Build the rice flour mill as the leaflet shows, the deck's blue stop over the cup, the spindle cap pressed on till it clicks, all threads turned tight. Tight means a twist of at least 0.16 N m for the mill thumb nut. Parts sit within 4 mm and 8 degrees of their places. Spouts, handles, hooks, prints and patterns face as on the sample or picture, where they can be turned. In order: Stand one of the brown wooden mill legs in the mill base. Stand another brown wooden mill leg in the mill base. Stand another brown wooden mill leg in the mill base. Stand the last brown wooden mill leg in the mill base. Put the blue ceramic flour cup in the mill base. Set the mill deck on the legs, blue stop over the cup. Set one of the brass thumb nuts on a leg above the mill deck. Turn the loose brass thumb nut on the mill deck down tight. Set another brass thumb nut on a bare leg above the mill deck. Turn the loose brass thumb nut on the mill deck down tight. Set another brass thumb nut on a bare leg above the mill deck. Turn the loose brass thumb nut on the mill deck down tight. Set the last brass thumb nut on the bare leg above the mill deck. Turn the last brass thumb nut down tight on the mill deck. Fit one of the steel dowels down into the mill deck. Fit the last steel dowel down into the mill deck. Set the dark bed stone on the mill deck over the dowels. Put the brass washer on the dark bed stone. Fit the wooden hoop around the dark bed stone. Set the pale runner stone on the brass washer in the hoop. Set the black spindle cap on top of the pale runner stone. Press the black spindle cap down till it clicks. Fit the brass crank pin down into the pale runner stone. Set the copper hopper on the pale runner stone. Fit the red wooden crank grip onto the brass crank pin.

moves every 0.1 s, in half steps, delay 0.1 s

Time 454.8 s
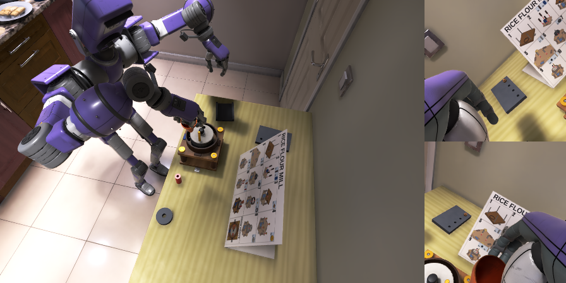C557 R487651369502598519599500489046t515515624i524576625m506576625r490543556e401630328 L509658436499600501411499546021t515478624i515429625m506456574r490460566e489637518

R530574578506494499500
R525572570506494499500e537520513
R520566557506494499500
R515556539504496498500
R510542521
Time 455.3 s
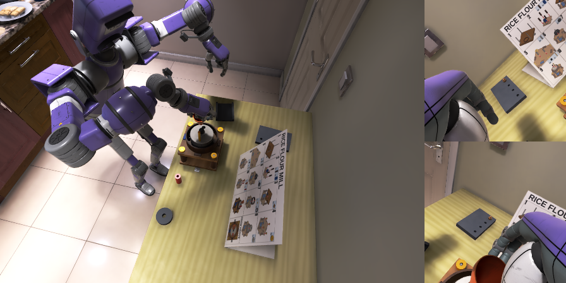C557 R494669388501597524600500494046t515515624i524576625m506576625r490543556e410636331 L509658437499600501411499546021t515478624i515429625m506456574r490460566e489637518

R503528509
hold
hold
hold
R501502498
R503506499
